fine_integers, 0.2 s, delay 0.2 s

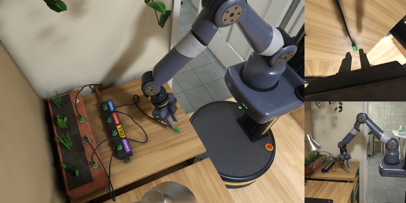R 481 32 52, -29 34 -90, -76 -65 0, 24. Base. Camera 740 435 906, -21 -52 -83, -92 39 0
48058,3159,5163,-26208,12067,6161,2412,0,0,0

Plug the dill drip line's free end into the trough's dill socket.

47624,3712,3526,-26147,12182,6151,2412,-9,14,0
